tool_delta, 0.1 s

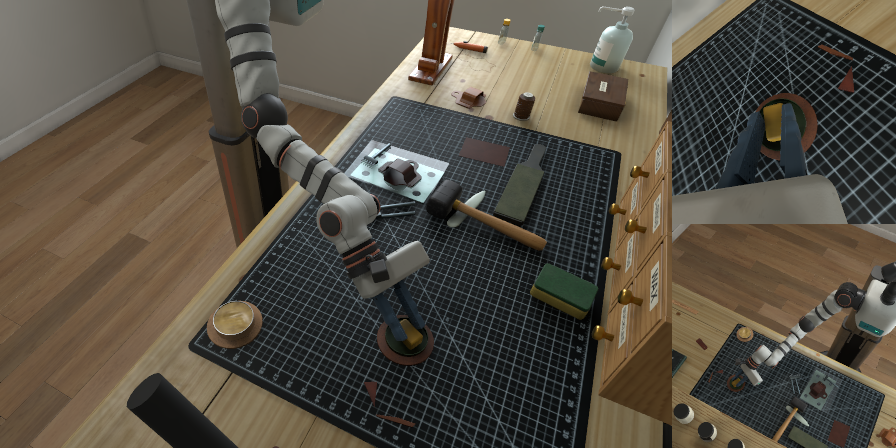R 105 656 404, 47 59 -66, -81 0 -58, 27. Camera 691, 0 71 70, 100 0 0

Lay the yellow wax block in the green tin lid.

R500500500501500499540
